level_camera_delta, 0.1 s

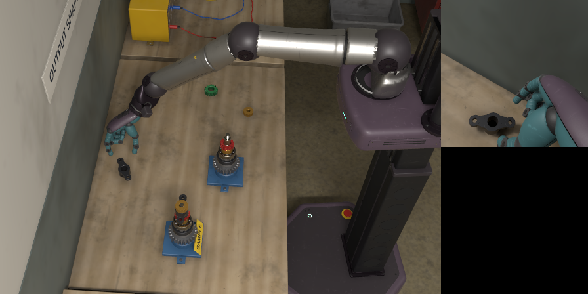R -266 1461 1133, 3 93 -37, -99 -1 -10, 37, tips 15 11 124, 15 83 126, 6 43 74, -10 40 66, -21 39 59. Base. Camera 1536, 2 78 62, 100 -2 0

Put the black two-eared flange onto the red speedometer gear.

R502524486500500498494t500504500i500495500m500500500r500500500l500500500 B500500500
